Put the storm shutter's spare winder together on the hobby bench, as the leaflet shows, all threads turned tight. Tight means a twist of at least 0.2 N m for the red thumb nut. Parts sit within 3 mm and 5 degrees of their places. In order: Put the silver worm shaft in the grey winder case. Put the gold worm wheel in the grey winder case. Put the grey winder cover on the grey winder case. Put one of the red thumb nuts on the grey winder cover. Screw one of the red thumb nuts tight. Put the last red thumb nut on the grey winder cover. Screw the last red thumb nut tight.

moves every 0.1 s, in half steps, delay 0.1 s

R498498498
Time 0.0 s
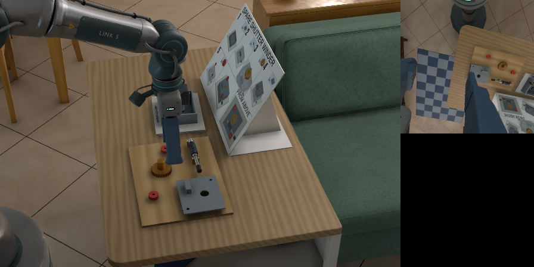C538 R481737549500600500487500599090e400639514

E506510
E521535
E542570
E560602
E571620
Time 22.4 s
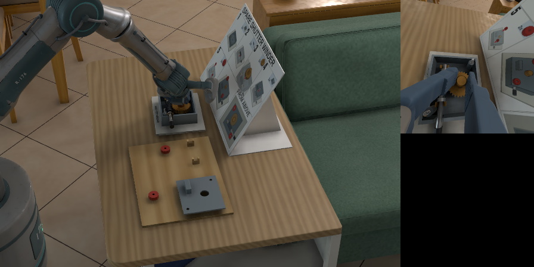C538 R485796677510574566599499487021e426677598

hold
hold
R497500496500500500510
hold
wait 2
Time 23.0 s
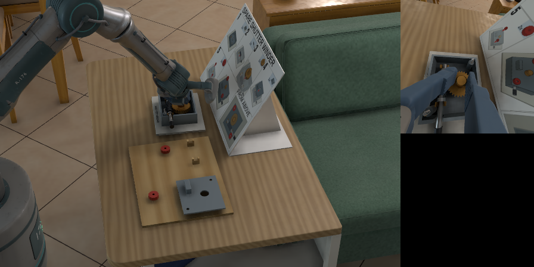C538 R485796677510574566599499487031e426677598

R498496498
R500494498
R502482498
R502464498
R500442486500498500500
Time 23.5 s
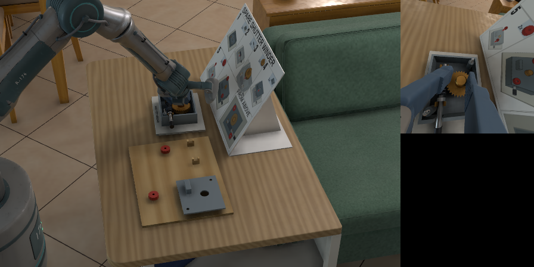C538 R485794677510574566599499487031e425676598

R500426466
R502424437500496500500
R505438411500492500500
R506458393500488500500
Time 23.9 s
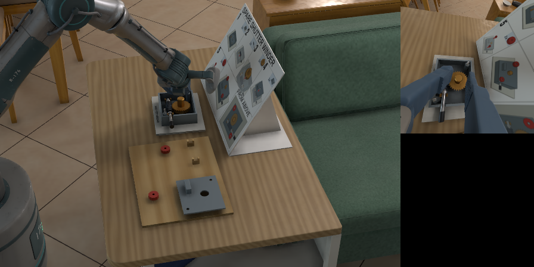C538 R486781669508574566599499488031e421666589

R507470387500486500500
R505480383500484500500
R504486382500484502500
R505490382500484502500
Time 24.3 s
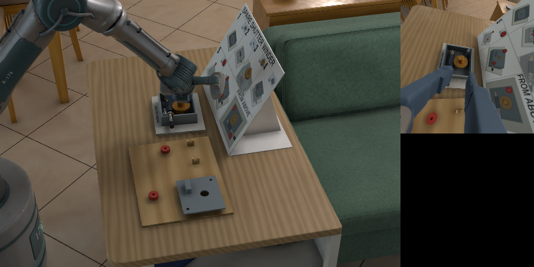C538 R487776649503574567600499496031e421663579

R504494380498484500500
R505500380498486500500
R504502380500486500500
R505508382500486502500
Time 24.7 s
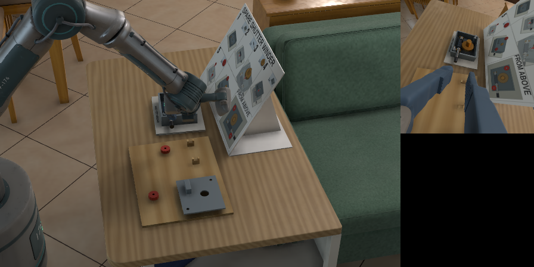C538 R488775626496574567600499507031e424661567

R505512382500486502500
R504518384498488502500
R504522383498490500500
R504530393500492500500
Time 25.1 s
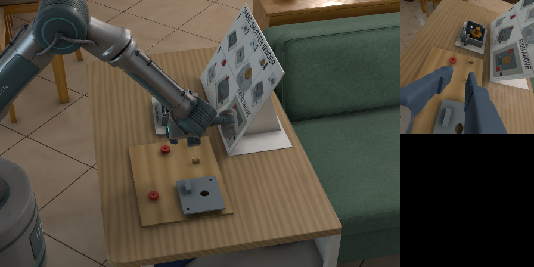C538 R490778600489574566599500516031e428664553

R504538405500494500500
R503546429
R500546459
R497538483
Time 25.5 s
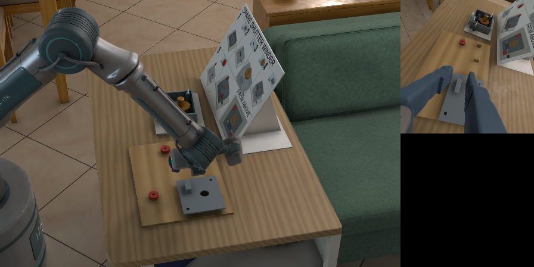C538 R491786582487574566598500519031e434670545

R496520497
R496504499
hold
hold
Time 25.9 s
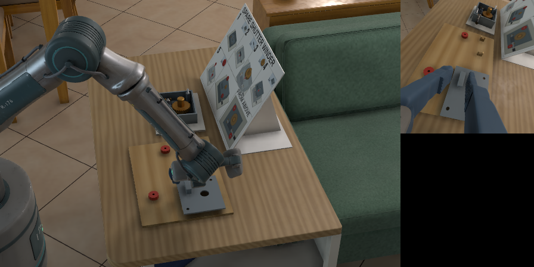C538 R491790581487574566598500519031e435672545

hold
hold
R499498504
R499498506
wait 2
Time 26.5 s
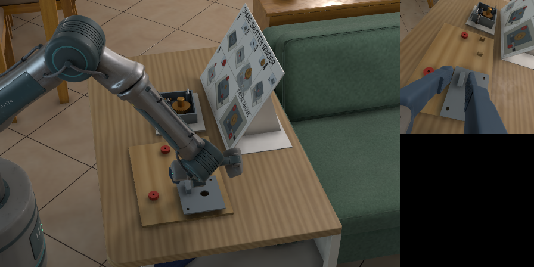C538 R491790582487574566598500519031e435672545

hold
R498506502
R497518504
R497528505
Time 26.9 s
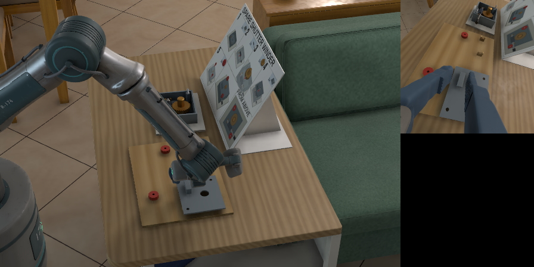C538 R491791582487574566598500519031e435672545

R496530507
R496528507
R496526507
R497518505498500500500
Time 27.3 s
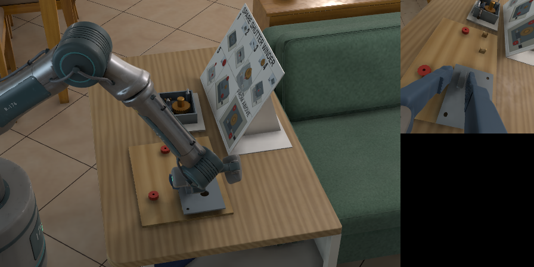C538 R490797583487574566598500520031e438675545

R495512503
R494504501
R494502501
hold
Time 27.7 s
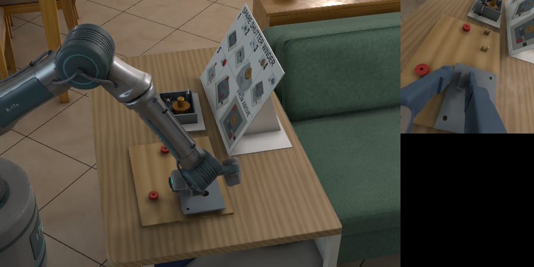C538 R490800584487575565598500520031e439677546

hold
hold
R498496500500500500469
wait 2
R498498502
hold
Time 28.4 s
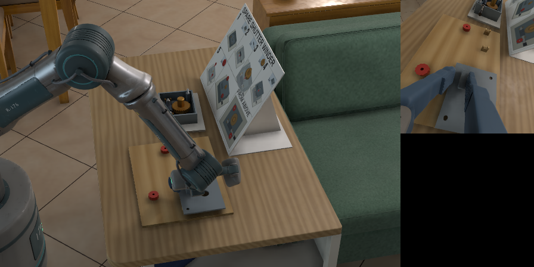C538 R490800583487575565598500520017e439677546

hold
R498488502
R498472502
R496444511500500500500
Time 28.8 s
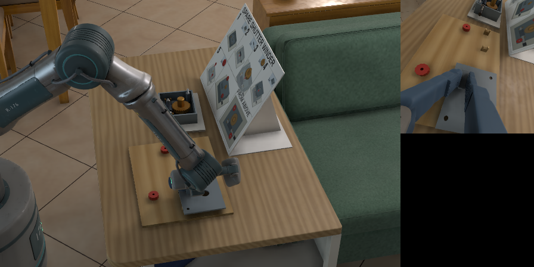C538 R490799584487575565598500519013e439677546

R493420527
R489410555
R484422582500500500500
R480442604
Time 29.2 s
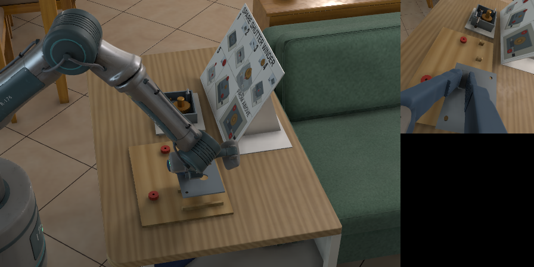C538 R488784591487575565598500519013e430666552

R478458614500502500500
R476466616
R476472618502504498500
R477478618
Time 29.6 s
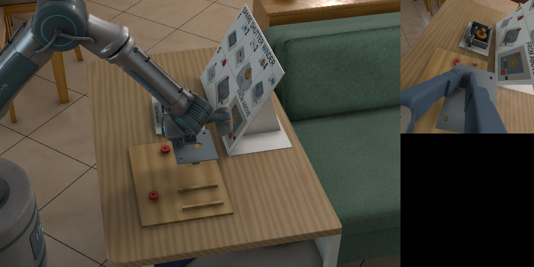C538 R484776613488575564598500518013e424661563

R477484618
R477490618500502500500
R477494618500504500500
R476498618
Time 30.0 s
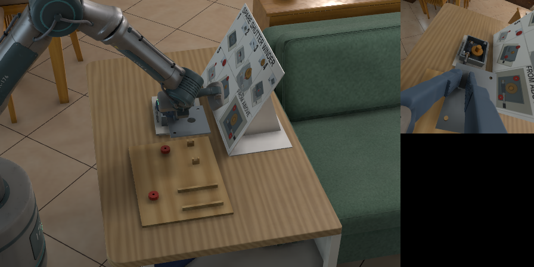C538 R480774637489575565599500516013e421661575

R478502616502504498500
R478508616
R479514614502504500500
R478524608
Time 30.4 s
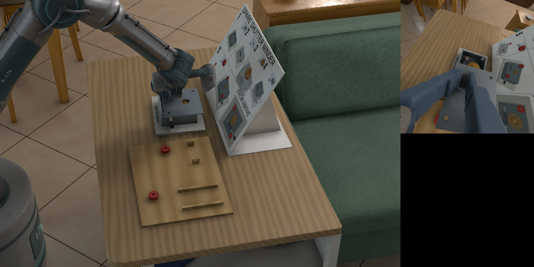C538 R476775658490575565599500515013e420663584

R481532596
R486538575
R492542547500502498500
R495536522
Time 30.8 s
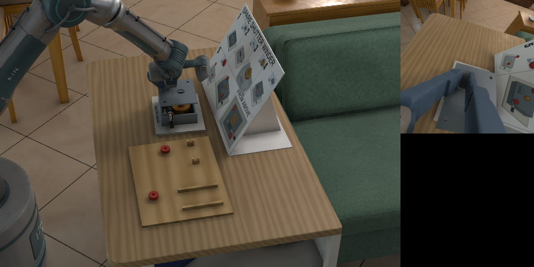C538 R473781678490575565599500514013e420669595

R497518506
hold
hold
hold
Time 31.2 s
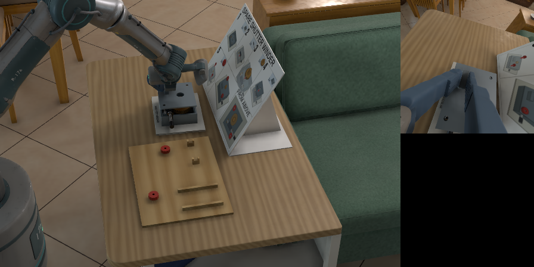C538 R472787681491575565599500513013e421673598

hold
R501496496
R499496494
R499496494
hold
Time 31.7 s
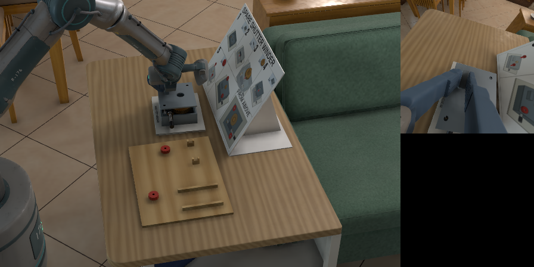C538 R472787681491575565599500513013e421673598

hold
R500498498
R501502496502502498500
R501506496
R499506496
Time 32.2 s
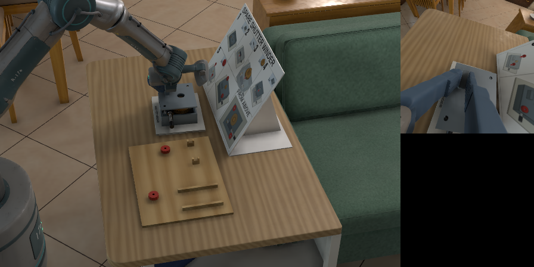C538 R473788681492575566599499512013e422673598

R500506498
R498508498
R498510498
R499512496
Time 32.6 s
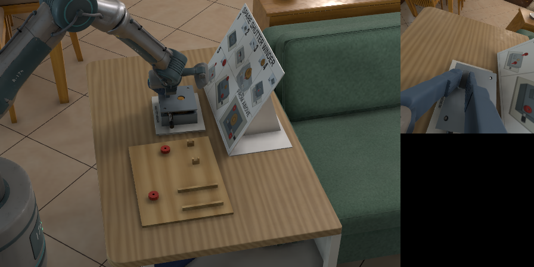C538 R473790681492575566599499512013e422674599

R498512498
R498510498
R498506498
R499502496
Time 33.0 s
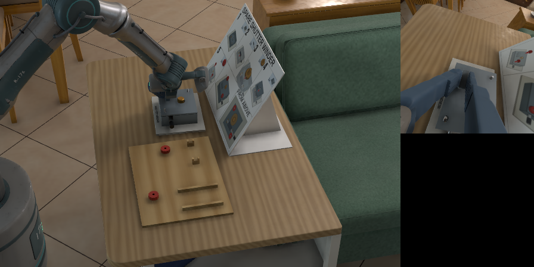C538 R473793681492575566599499512013e424676599

hold
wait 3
R498500498500500502525
hold
hold
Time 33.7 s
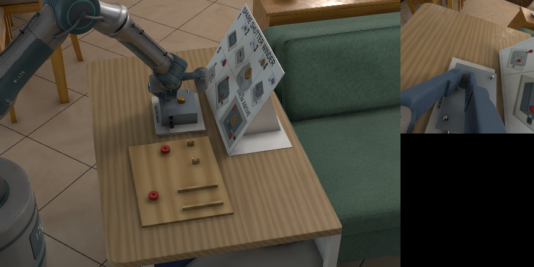C538 R473793680492575566599499512016e424676600

hold
hold
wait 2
R500496498
R500484498
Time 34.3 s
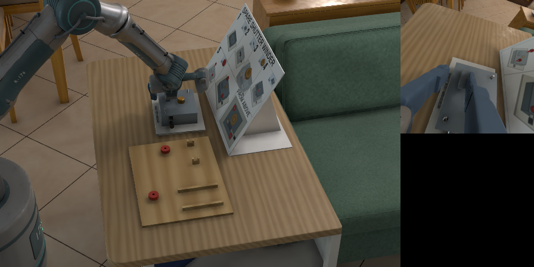C538 R473793680492575566599500512038e424676600

R500468498
R498450486499490492500
R494444465495470477500
R492450448491450466500
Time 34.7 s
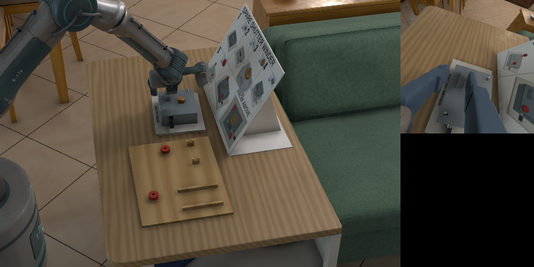C538 R473787679492575565599496517038e422673598

R491468446488438460500
R490486450487432458500
R491494453487430459500
R492494451488428461500
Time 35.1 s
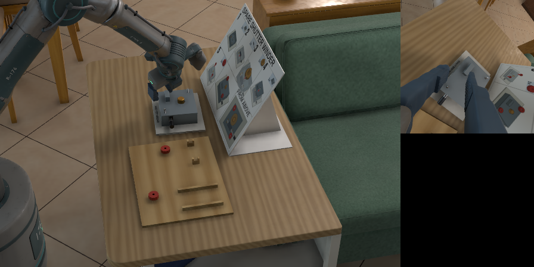C538 R472782669488583555578474556038e419667594

R493496450488428462500
R492498452488428465500
R492500453490426465500
R492500452489426468500
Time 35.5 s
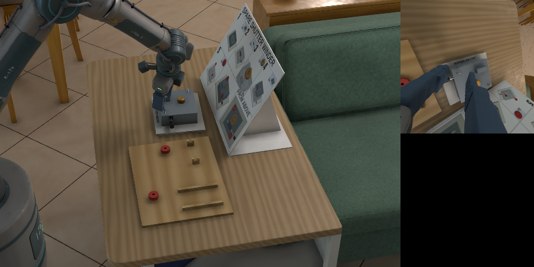C538 R471782660487590542533464587038e417665592

R492502451488426470500
R493502452488424473500
R493504454489424473500
R495504454488424475500
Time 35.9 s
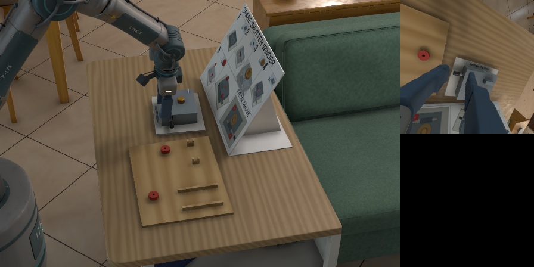C538 R469782650488595528477470593038e415663591

R495506452489424477500
R494508453488422479500
R495510453487422479500
R495512455486422482500
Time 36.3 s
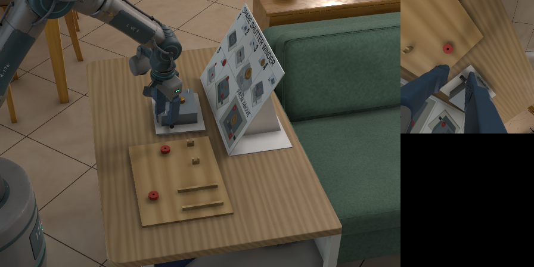C538 R469784641492598515429483568038e413661590

R492514454486422483500
R495522451486426485500
R493530446486434489500
R493540450489454493500
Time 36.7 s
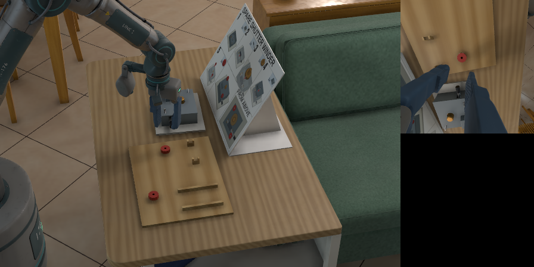C538 R468788632498600503403497523038e412660590

R493546463493476497500
R496536478498494498500
R497518490
hold
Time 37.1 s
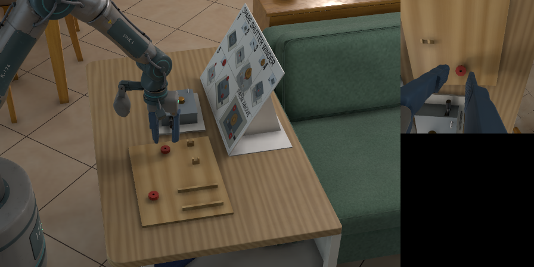C538 R468797626500600499400500507038e414662591

hold
hold
R500506500
R500516500
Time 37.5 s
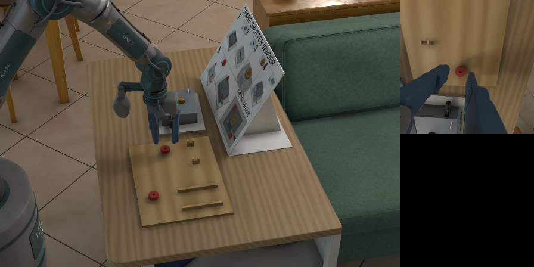C538 R467797626500600499400500508038e414662591

R500526498
R500528498502500500500
R500528498
R498526498
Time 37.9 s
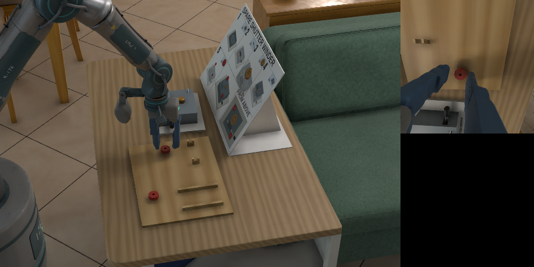C538 R468802626500600500400500508038e417664592

R498518498
R498512498
R502504498
hold
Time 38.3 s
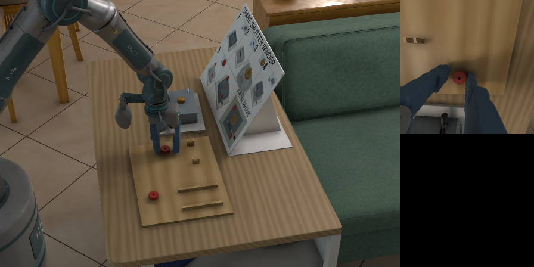C538 R468806626500600500400500508038e419667594

hold
hold
R500498496500500500462
hold
hold
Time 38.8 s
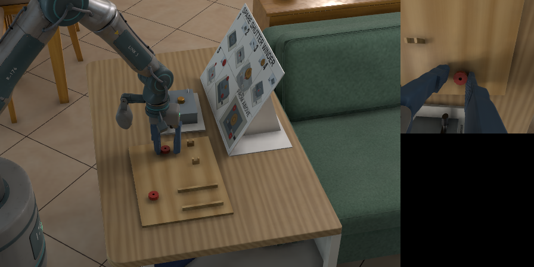C538 R468807626500600500400500508030e419667594

R498496498
R498494498
R498482498
R498464500500498500500
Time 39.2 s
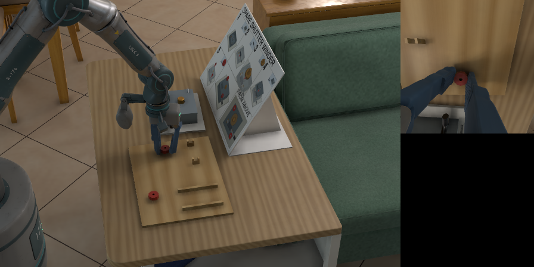C538 R468806626500600500400500508025e419667594

R501434508500490500500
R506416520500476500500
R512418535500454500500
R516434550500436500500
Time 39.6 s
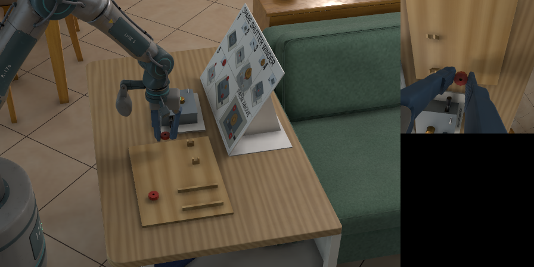C538 R469793629500600500400500497025e414662591

R519452560498424500500
R520462561500422500500
R521472561500420500500
R520476560500422500500
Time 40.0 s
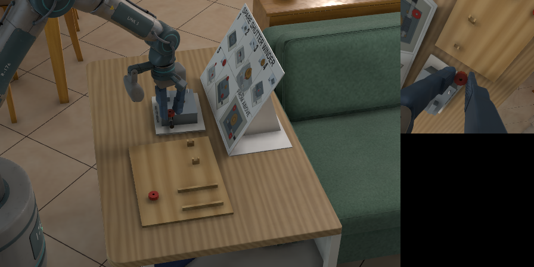C538 R473784641500600499415499448025e412662594

R521480564500422500500
R520484566501422499500
R521488565502420499500
R522490564502422499500
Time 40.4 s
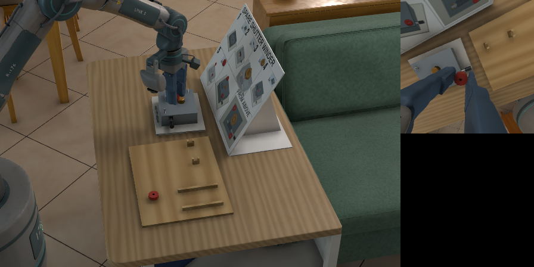C538 R478781654500600499455499411025e415668601

R523494564502422499500
R522498567502422499500
R521504570502422500500
R523510572502424500500
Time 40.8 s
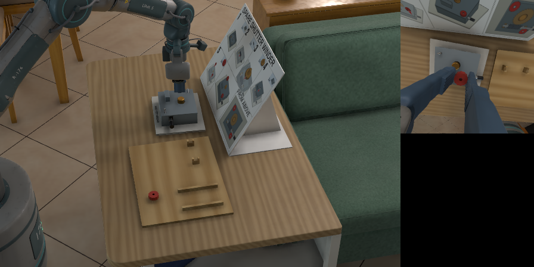C538 R483781669500600499515499401025e419680610

R524520572502440498500
R522530569502460499500
R517536550501482498500
R509536528
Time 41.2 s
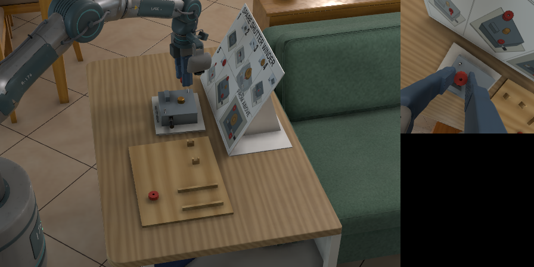C538 R488786682500600499544499410025e422692617

R502522510
R499506502503500499500
hold
hold
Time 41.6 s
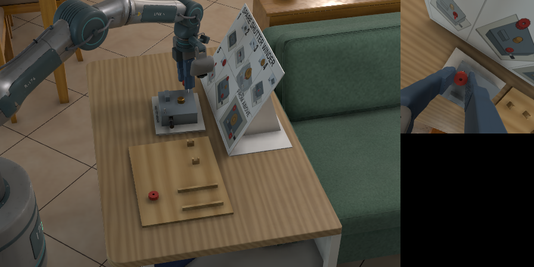C538 R489790685501600500545499411025e424699620

R497498496
hold
hold
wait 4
R499500497
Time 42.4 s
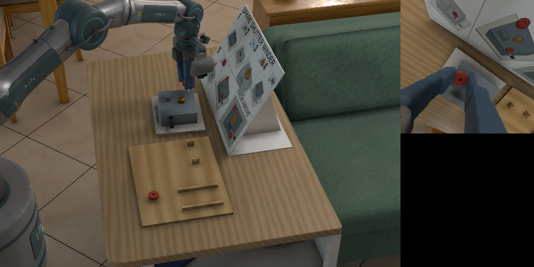C538 R489790684500600500545499410025e424699620

R502504496
R502508496
R499508497
R496508498
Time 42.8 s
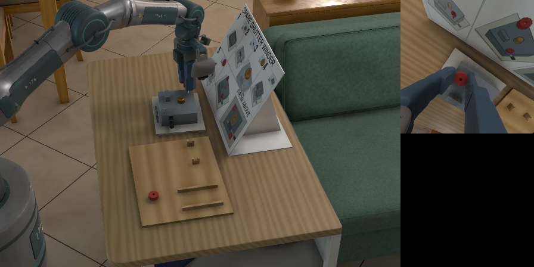C538 R489792684500600500545499410025e424700620

R496506498
R497508496
R497508496
R497508496
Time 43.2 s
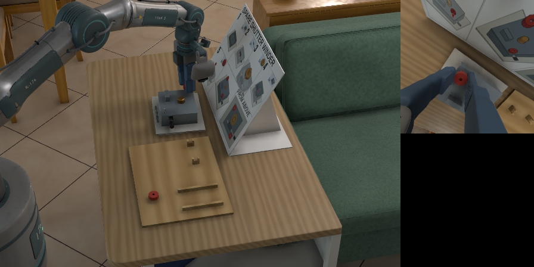C538 R489794684500600500545499410025e424701620

R499504497
hold
R497498496500500500500
hold
hold
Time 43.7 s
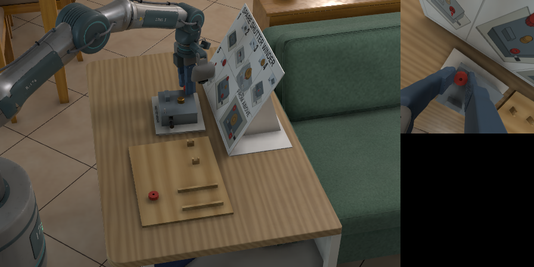C538 R489795684500600499545499410025e425702620

R493498496500546500500
R487498494498592499500
R484498496498620499500
R484498497500620500500
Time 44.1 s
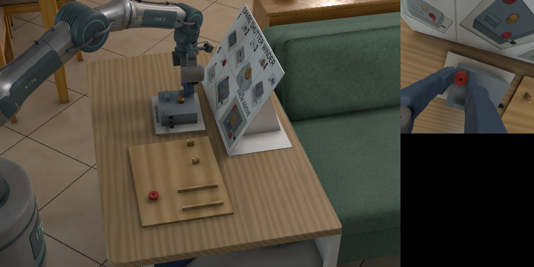C538 R488795684501600499506499400025e424701620

R484498501500620500500
R486498504498620501500
R487498506500622500500
R489498509500622500500
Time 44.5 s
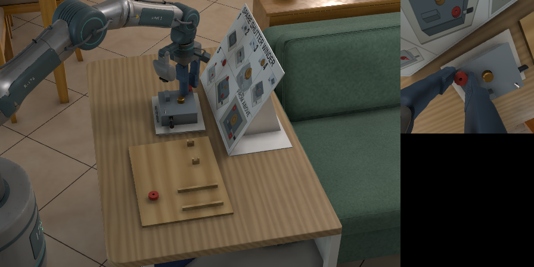C538 R485795685500600498430499429025e423699621

R492498509500620500500
R495498511500620500500
R499498512500620500500
R501498512500620498500
